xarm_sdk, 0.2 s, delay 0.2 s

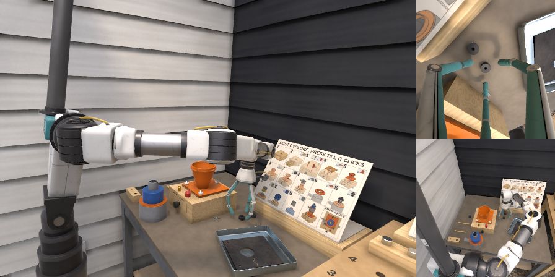R 673 -226 32, -8 -3 -100, -94 -34 8, 69, tips 0 -41 199, 36 20 199, -35 21 200. Base. Camera -25 -962 579, 55 81 -22, 83 -56 4
arm.set_servo_cartesian([673.3, -226.4, 31.9, 175.1, 0.1, -70.1])
arm.set_gripper_position(338)
arm.move_thumb(0.0, -41.1, 199.3)
arm.move_index(35.9, 20.4, 199.5)
arm.move_middle(-35.4, 20.7, 199.8)
base.move(0.0, 0.0, 0.0)

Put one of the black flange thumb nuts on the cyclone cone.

arm.set_servo_cartesian([672.6, -227.5, 15.7, 175.1, 0.1, -70.1])
arm.set_gripper_position(180)
arm.move_thumb(0.0, -23.3, 199.3)
arm.move_index(20.7, 12.0, 199.5)
arm.move_middle(-19.7, 11.6, 199.8)
